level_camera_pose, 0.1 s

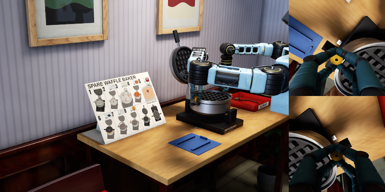R 455 489 1856, 0 100 0, 96 0 26, 0, tips 18 -9 130, 19 4 130, -19 6 132, -19 -5 131. L 271 489 1677, 0 100 0, 17 0 98, 0, tips 19 4 130, 19 -7 130, -19 -5 130, -19 6 130. Base. Camera 664, 0 28 96, 100 -1 0
R614622714500600500596500526000t500500500i500500500m500500500r500500500 L568622669500600500517500598000t500500500i500500500m500500500r500500500 B500500500

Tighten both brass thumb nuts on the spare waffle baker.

R614622714500600500591500459000t500510496i500485492m500479488r500518490 L568622669501600500576499565000t500490495i500518490m500517491r500483490
